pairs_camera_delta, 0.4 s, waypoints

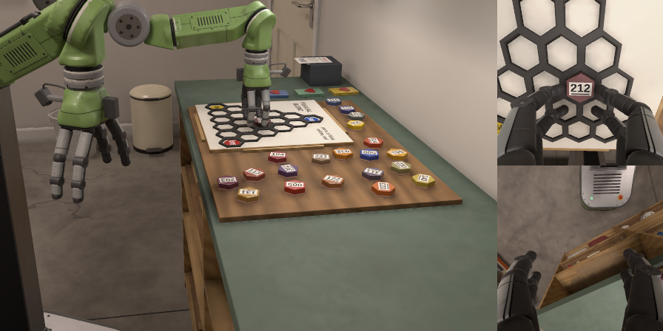R -254 14 973, -2 92 40, 31 -38 87, 126, tips 18 -74 147, 18 74 147, -18 74 147, -18 -74 147. L 16 -123 1554, -2 92 40, 18 40 -90, 45, tips 18 31 147, 18 -30 147, -18 -26 145, -18 26 145. Base. Camera 554, 2 -92 -40

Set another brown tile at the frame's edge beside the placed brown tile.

R: position x=+0 y=+0 z=+0 | L: position x=-1 y=-15 z=-11 rotation rx=+0.0 ry=+0.4 rz=+0.3 grip=+7 thumb thumb_x=+0 thumb_y=+3 thumb_z=+0 index index_x=+0 index_y=-4 index_z=+0 middle middle_x=+0 middle_y=-7 middle_z=+1 ring ring_x=+0 ring_y=+7 ring_z=+1 | base forward=+0 left=+0 turn_left=+0.0
